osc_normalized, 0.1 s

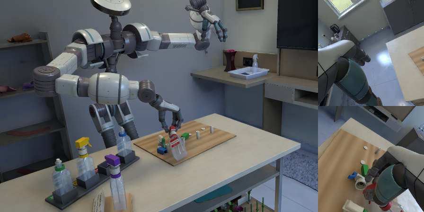R 651 -134 94, -1 1 -100, 31 95 1, 19, tips 21 37 153, 34 74 154, 9 78 154. L 544 365 468, 0 0 -100, -100 0 0, 119, tips 21 14 152, 30 -130 154, 6 -130 154. Base. Camera 1637 -1059 656, -72 63 -31, 68 73 -9

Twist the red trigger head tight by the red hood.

[0.031, -0.011, -0.002, 0.000, 0.000, 0.000, 0.71, 0.000, 0.000, 0.000, 0.000, 0.000, 0.000, 0.000, 0.000, 0.000, 0.000, 0.000, 0.000, 0.000, 0.000, 0.000, -1.00, 0.000, 0.000, 0.000, 0.000, 0.000, 0.000, 0.000, 0.000, 0.000, 0.000, 0.000, 0.000]
